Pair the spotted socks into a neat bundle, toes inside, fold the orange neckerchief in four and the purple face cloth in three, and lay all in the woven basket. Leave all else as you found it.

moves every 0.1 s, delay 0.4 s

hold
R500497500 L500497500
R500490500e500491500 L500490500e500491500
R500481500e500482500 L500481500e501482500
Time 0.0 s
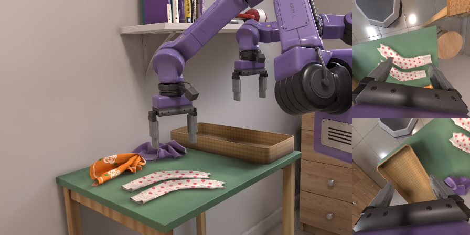C512 R560547560500600500408500462094e642491541 L493562479500600500408500462094e560458470

R500472500e500474499 L500472500e501474499
R501469500e500471499 L501469500e502472499
R501469500e500471499 L500469500e502472499
R500475500e500473501 L500475500e499473501
R500484500e500480502 L500484500e496479502
hold
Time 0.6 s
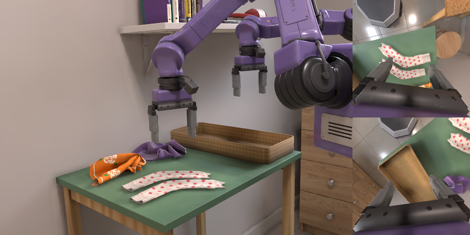C512 R560542560500600500408500462094e641487541 L493557479500600500408500462094e560454470

hold
hold
hold
hold
R500500501501500500500
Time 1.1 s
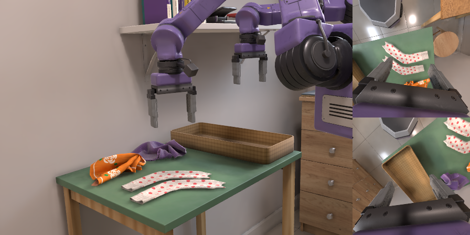C512 R560532560500600500408500462094e642477541 L493548479500600500408500462094e560444470

R500500503503499501500
R499501508507497502500
R498500513512495503500
R496499519517493504500e507497503
R493496522522490506500e510496504
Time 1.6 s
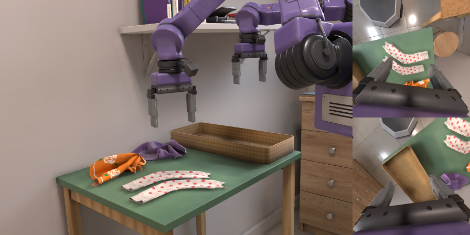C512 R560532560500600500408500462094e642477541 L493548479500600500408500462094e560444470

R488492525527487509500e513495505
R483486524531483512500e516493505
R476477519534478515500e519492505
R470468509536473518500e521491505
R463458495537467522500e523491506
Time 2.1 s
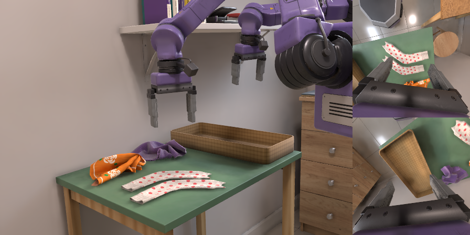C512 R558532567494598521411505454094e644476542 L493548479500600500408500462094e560444470

R457450482535465526500e524492506
R453445475529465530500e522495507
R454444472521467532500e518499507
R457445468514466532500e517502508
R465448460510464529500e516504508
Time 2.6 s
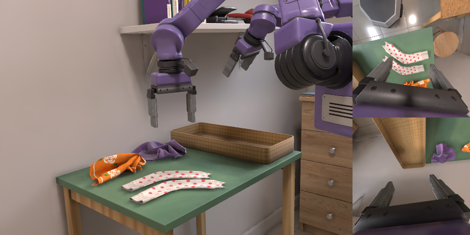C512 R549523573466577554427514434094e651473544 L493548479500600500408500462094e560444470

R474454449508461525500e516505508
R486463439506459520500e517505508
R498475432506456514500e517507509
R510489429506455507500e517507509
R522504430507455500500e517508509
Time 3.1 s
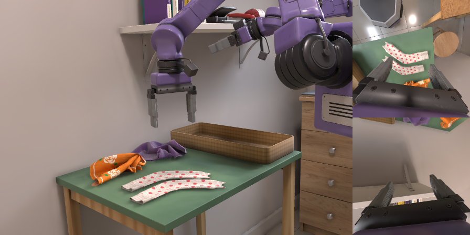C512 R529499560414530540462515409094e659472546 L493548479500600500408500462094e560444470

R534524430507456492500e515509508
R546549430507457483500e512511508
R558575432508459473500e508514509
R569594439509463465500e505516509
R578603454513469459500e503517509
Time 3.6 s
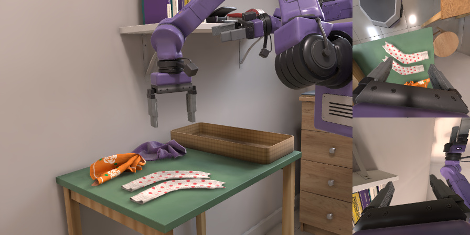C512 R529491535402515490513521403094e666473549 L493548479500600500408500462094e560444470

R582602472517475458500e502518509
R581595491522481459500e501517508
R577584508525487462500e501516507
R570573520528492466500e499514505
R560560529529496472500e501513505
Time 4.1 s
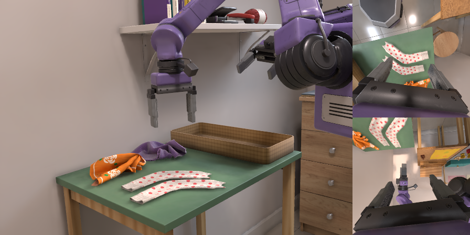C512 R551519507432549445568514428094e670479552 L493548479500600500408500462094e560444470

R551549534529498477500e500512504
R541537536528500482500e499510503
R532528535526501486500e499509503
R524520531523502490500e498507502
R518514526519502493500e499506502
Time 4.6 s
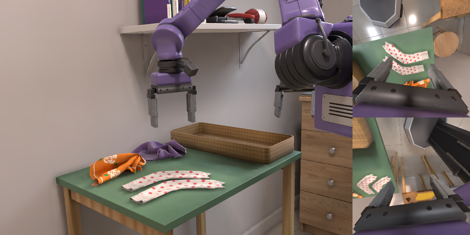C512 R584555509481591462583494444094e671485555 L493548479500600500408500462094e560444470

R512509519514502496500e499504501
R508505513509502497500e500502501
R504503507505501499500
hold
hold
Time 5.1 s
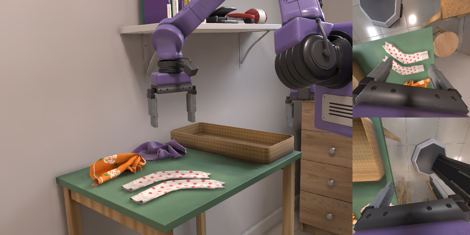C512 R596565521498600494581498441094e672489556 L493548479500600500408500462094e560444470

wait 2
L501501500499500499500
L506506501498501497500
L514514502495502494500e491502502
L524523503491504490500e485503502
L533530503487506486500e477505504
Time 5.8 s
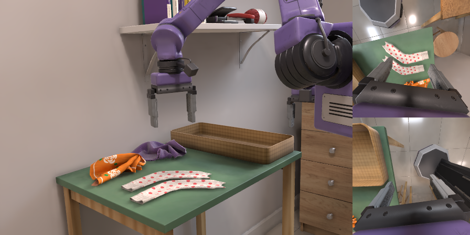C512 R597566524500600500580500440094e672490557 L493548479500600500408500462094e560444470

L542536503483508483500e471508506
L549538503480510482500e465511507
L555538502478513482500e461514508
L557536503478515483500e457517507
L557532505479518486500e454521506
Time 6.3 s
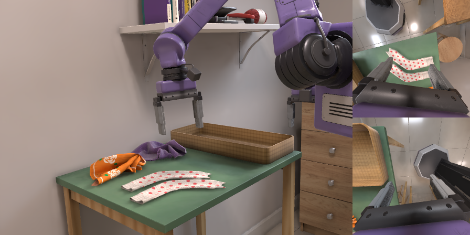C512 R597566524500600500580500440094e672490557 L498553479507599493407504464094e556445471

L554528510482520489500e453524504
L549523517487521494500e453527502
L544518526493520498500e453529499
L538513535500518503500e454531496
L532509545508515506500e456532493
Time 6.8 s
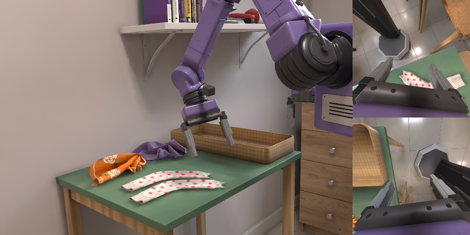C512 R597566524500600500580500440094e672490557 L518568480526588461404518476094e540451475

L526503556515510509500e458533490
L519498565521503511500e461533488
L511492573525495512500e464533487
L502487576528487511500e468532485
L494482574528482510500e471531484
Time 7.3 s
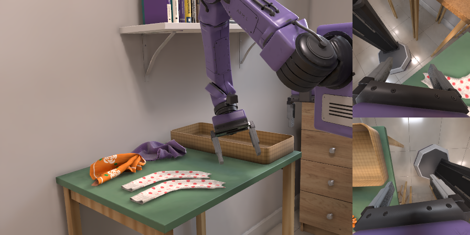C512 R597566524500600500580500440094e672490557 L539577490514581443402519504094e522462476

L488479567526479508500e476528485
L485478557523479506500e480524486
L484480545519481504500e485519488
L486484532514485503500e489514490
L491490519509491502500
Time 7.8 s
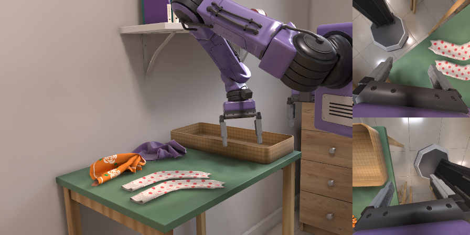C512 R597566524500600500580500440094e672490557 L544574518502596473400503502094e508475472

L495495509
hold
hold
hold
hold
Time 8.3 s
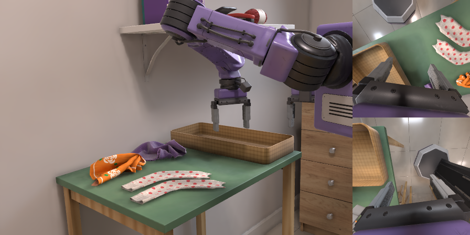C512 R597566524500600500580500440094e672490557 L539567536500600498402500478094e502483467

B500500503
B500500509
B500500519
L500500500 B500500528
L499500499 B500500536
L499500499500499500500 B500500544
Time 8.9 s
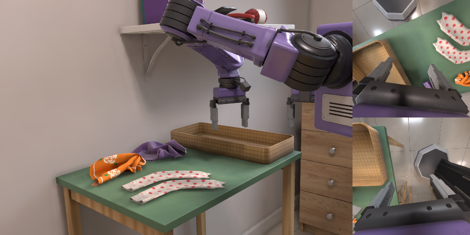C512 R597566524500600500580500441094e671490557 L538566537500600500403500477094e501483467

B500500551
R499500499 B500500558
B500500564
B500500570
B500500574
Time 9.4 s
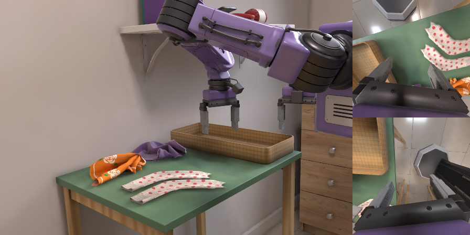C512 R587566519500600500587500451094e659490561 L527566525500600500407500464094e500483453

L500500499 B500500578
B500500581
B500500583
L500499499 B500500583
B500500584
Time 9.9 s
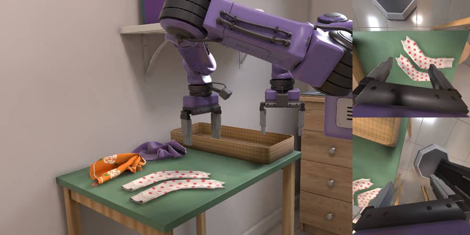C512 R570566507500600500597500475094e630490565 L511566497500600500419500441094e502483422

B500500583
B500500581
B500500578
B500500575
B500500571
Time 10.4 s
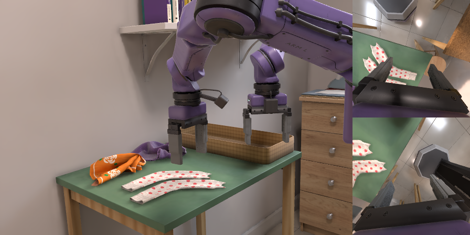C512 R555566487500600500600500506094e594490561 L501566459500600500441500419094e516483385

B500500565
B500500558
L500500501 B500500551
B500500544
B500500537
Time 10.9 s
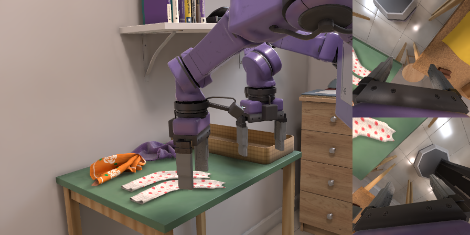C512 R547566465500600500594500533094e564490547 L503566424500600500465500406094e538483356

R500500501 L500500501 B500500529
B500500520
B500500511
R500500502 L500500502 B501500501
B506500489
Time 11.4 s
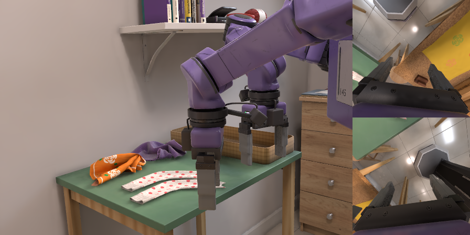C512 R545566451500600500587500549094e546490534 L509566403500600500482500402094e556483342

B512500475
L497500502500501500500 B519499462
L497501502 B526499451
B532498442
R499500502 B535498434
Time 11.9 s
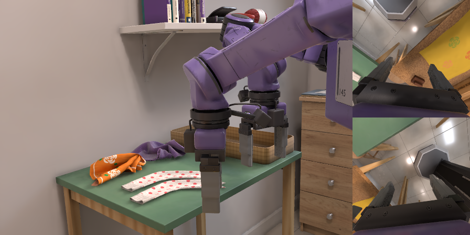C512 R544566451500600500587500549094e543490531 L508566402500600500483500401094e558483340

L499500502 B538497427
B540497425
B541497424
B540497425
B538497428
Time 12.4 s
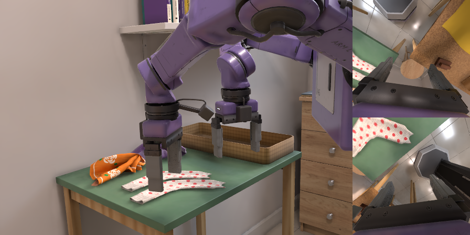C512 R532566467500600500594500533094e547490547 L488566426500600500464500407094e525483356

B535498434
B531498443
B526498452
L501499498 B520499463
B513499477
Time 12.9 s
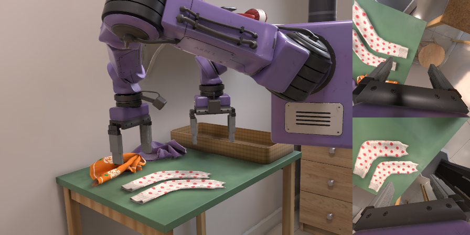C512 R520566496500600500600500505094e557490569 L466566469500600500440500420094e482483392

R501499497 L501499497 B506499489
R500499497 L501499496
hold
hold
hold
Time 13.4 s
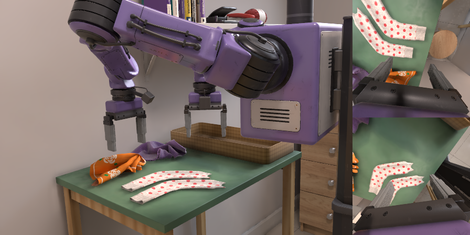C512 R517566515500600499599500489094e565490580 L459566497500600500427500431094e463483417

hold
hold
L500500500
hold
hold
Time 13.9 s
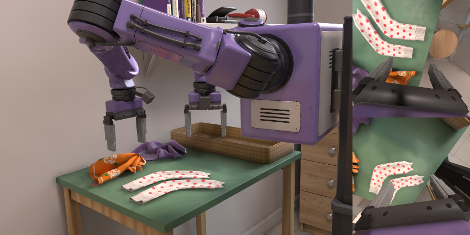C512 R517566514500600500599500488094e565489580 L459566496500600500427500431094e462483417

hold
R497512501 L501512502 B500500500
R494523502500500500476 L502523504500500500476
R492531502 L502531505
R491531503500500500460e491520499 L502531506500500500460
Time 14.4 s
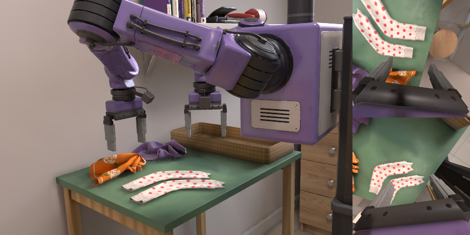C512 R517566515500600500599500488094e565489580 L459566497500600500427500431094e462483418

R492528502e492520499 L502528505
R494526502500499500485 L502526505500500500485
R493527502 L502527505e495514511
R492529502 L502529505e495515512
R492529502 L502529505e495516510
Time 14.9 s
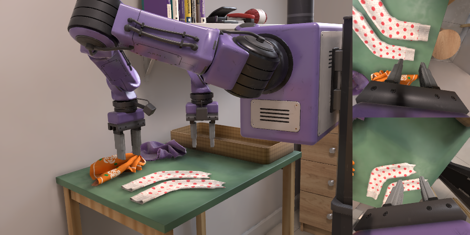C512 R514576515500600500599500488042e562494579 L460576498500600500427500431042e461485421

R493526502 L502526505e497512512
R496518501 L501517503e498509507
R498509501
hold
hold
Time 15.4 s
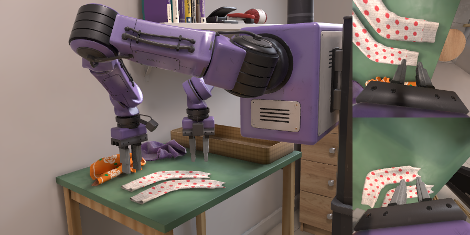C512 R511586516500600500599500489028e559502579 L461586500500600499427500431028e459491426

hold
R500501500 L501502500
R500503500 L501504500
R500506500 L501506500
R499507500 L500507500
R499508500 L500507501
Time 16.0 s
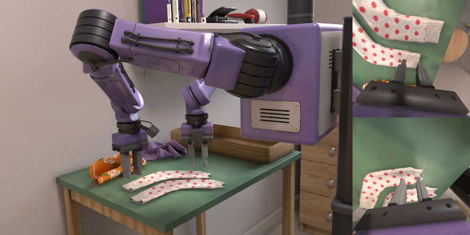C512 R510590517500600500599500489028e558505578 L461590501500600500427500431028e459493428

R499507500 L500507501
R500507500 L500507501
R500507501 L500507500
R500508501 L500507500
R499508500 L500508500
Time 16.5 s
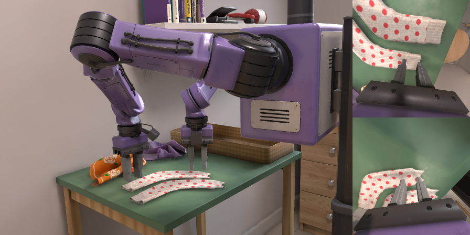C512 R510593517500600500599500489028e558506578 L461593501500600500427500431028e459494429

R499508500 L501508500
R499507500 L501508500
R500507500 L501507500
R500507500 L500507500
R501508500e499507500 L500507500
